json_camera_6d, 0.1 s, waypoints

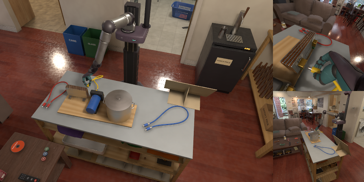R -454 -59 1675, 1 90 43, -97 -9 21, 14, tips 15 29 124, 24 57 125, 7 59 125, -10 43 56, -22 42 51. Base. Camera 1325, 4 -66 -75
{"arm": {"position": [-0.454, -0.059, 1.675], "rotation": [-0.230, 0.419, -0.878, -0.973, -0.089, 0.213], "gripper": 0.014, "thumb": [0.015, 0.029, 0.124], "index": [0.024, 0.057, 0.125], "middle": [0.007, 0.059, 0.125], "ring": [-0.010, 0.043, 0.056], "little": [-0.022, 0.042, 0.051]}, "base": [0.000, 0.000, 0.000]}

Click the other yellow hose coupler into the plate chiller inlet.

{"arm": {"position": [-0.454, -0.059, 1.676], "rotation": [-0.228, 0.421, -0.878, -0.974, -0.086, 0.211], "gripper": 0.000, "thumb": [0.018, 0.052, 0.116], "index": [0.021, 0.042, 0.119], "middle": [0.006, 0.051, 0.121], "ring": [-0.010, 0.043, 0.056], "little": [-0.021, 0.042, 0.051]}, "base": [0.000, 0.001, 0.000]}
